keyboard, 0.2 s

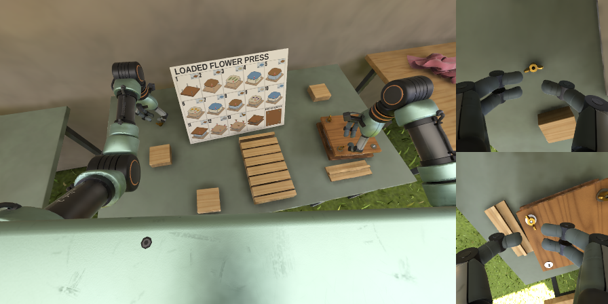R 430 567 327, 0 100 0, 21 0 98, 24, tips 0 -22 129, 12 19 130, -12 20 131. L -307 635 470, 0 100 0, 97 0 -25, 24, tips 0 21 130, 12 -20 131, -12 -20 131. Base. Camera 683, 0 89 45, 100 0 0

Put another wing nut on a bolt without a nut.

L> f1 w1 e18 x1
